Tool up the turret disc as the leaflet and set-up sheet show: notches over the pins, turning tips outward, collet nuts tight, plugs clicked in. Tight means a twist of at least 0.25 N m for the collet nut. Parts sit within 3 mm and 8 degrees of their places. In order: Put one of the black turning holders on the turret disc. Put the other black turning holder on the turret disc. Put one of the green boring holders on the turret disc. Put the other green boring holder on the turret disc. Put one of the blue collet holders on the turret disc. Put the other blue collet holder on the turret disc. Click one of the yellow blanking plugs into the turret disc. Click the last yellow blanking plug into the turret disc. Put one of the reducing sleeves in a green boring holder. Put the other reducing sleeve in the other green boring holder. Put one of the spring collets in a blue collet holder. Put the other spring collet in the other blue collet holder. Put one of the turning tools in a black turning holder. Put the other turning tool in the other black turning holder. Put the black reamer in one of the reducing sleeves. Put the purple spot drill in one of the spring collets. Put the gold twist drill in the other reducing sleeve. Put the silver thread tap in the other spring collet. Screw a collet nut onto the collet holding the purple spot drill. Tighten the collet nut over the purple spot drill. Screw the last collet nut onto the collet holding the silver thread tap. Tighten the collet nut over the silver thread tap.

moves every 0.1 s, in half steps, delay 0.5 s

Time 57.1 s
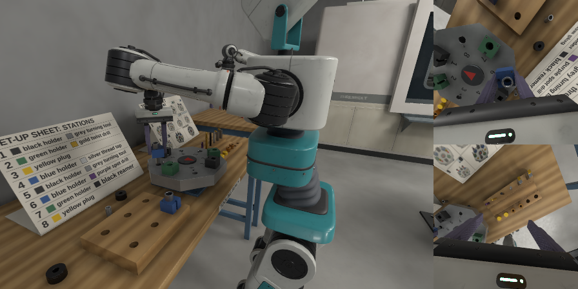C520 R513553532493600498590507543128e588506548 L444583452500600499406499465046e453504379

L500514500
L500532500
L499530502
L500520500500498500515
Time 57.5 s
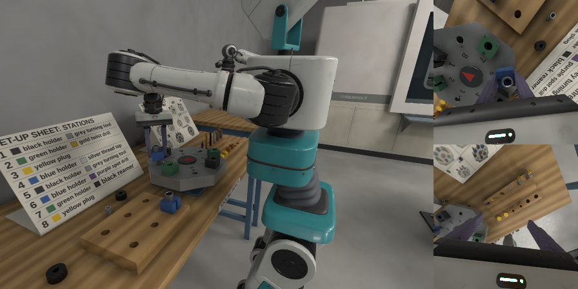C520 R513553532493600498590507543128e588506548 L445586452501600499406500466046e452505379

L500508500502498501514
hold
hold
hold
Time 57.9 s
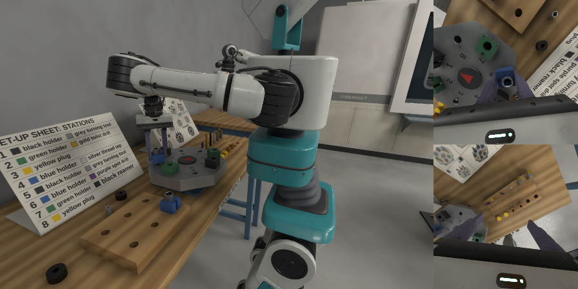C520 R513553532493600498590507543128e589506548 L445590452501600499406500466046e452507379

hold
hold
hold
hold
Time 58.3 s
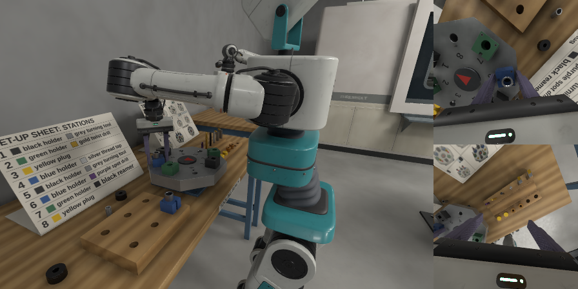C520 R513553532493600498590507543128e589506548 L444593452500600500406500465061e452508379

L504462486500508500500
L513428468500516500504
L525440439500526500500
L533474412500534500500
L537494400498538499500e500484402
L539502399498540499500
L539508399498540499500
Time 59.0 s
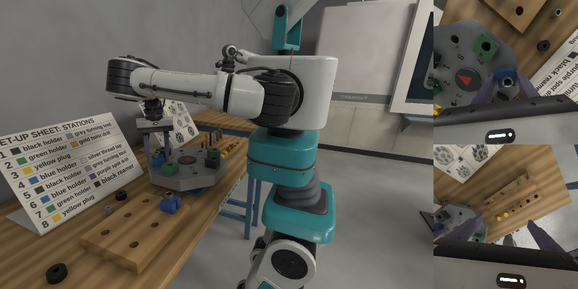C520 R513553532493600498590507543128e588506548 L445587450500600500405500469060e452504375

L537512398498540499500
L537516398498540499500
L538520401498538499500
L536530406498536499500
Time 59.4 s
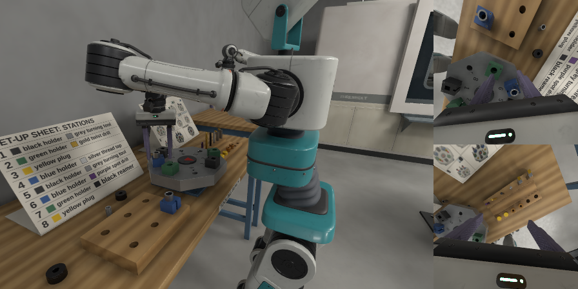C520 R513553532493600498590507543128e589506548 L453581431499600500400499494064e452501354

L532540418498532499500
L519528451498518499500
hold
L500500500
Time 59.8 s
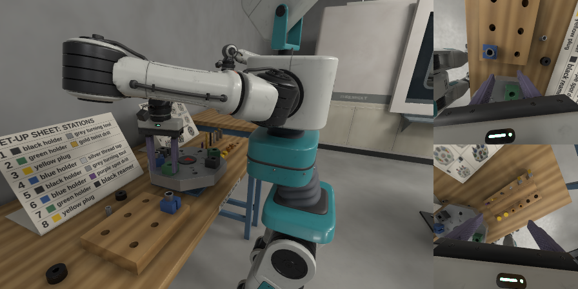C520 R513553532493600498590508543128e589506548 L461584409499600501403499524064e457504332

L500500500498500499500
hold
L500506500
L502536501e495506506
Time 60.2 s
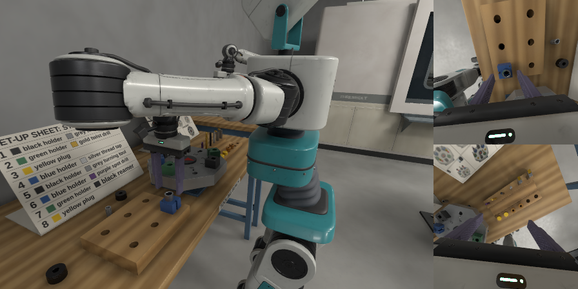C520 R513552532493600498590507543128e589506548 L467590395499600501409499542064e463508321

L502564501499500497500
L500564500
L500548500
L500526500
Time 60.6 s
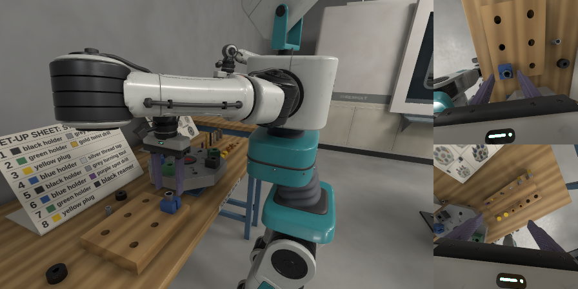C520 R513553532493600498590507543128e589506548 L467590396500600500409499542064e462508322

hold
hold
L500500500500500500460
L500500500500500500460
